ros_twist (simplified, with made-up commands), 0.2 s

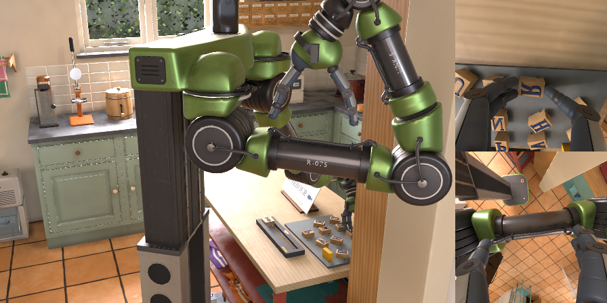R 263 -214 1559, 0 0 -100, 100 0 0, 126, tips 0 -75 146, 12 74 147, -12 74 147. L 359 660 860, -1 1 -100, 54 -84 -2, 41, tips 0 30 145, 12 -28 146, -12 -28 146. Base. Camera 342 -1084 1791, -26 91 -33, 96 27 -1

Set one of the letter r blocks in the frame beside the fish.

right_twist: {linear: {x: 0.000, y: 0.000, z: 0.000}, angular: {x: 0.00, y: 0.00, z: 0.00}}
right_gripper: {position: 0.126}
right_thumb: {thumb_x: 0.000, thumb_y: 0.000, thumb_z: 0.000}
right_index: {index_x: 0.000, index_y: 0.000, index_z: 0.000}
right_middle: {middle_x: 0.000, middle_y: 0.000, middle_z: 0.000}
left_twist: {linear: {x: 0.000, y: 0.001, z: -0.002}, angular: {x: 0.00, y: 0.00, z: 0.00}}
left_gripper: {position: 0.024}
left_thumb: {thumb_x: 0.000, thumb_y: -0.052, thumb_z: -0.015}
left_index: {index_x: 0.000, index_y: 0.036, index_z: -0.010}
left_middle: {middle_x: 0.000, middle_y: 0.037, middle_z: -0.010}
cmd_vel: {linear: {x: 0.000, y: 0.000}, angular: {z: 0.00}}
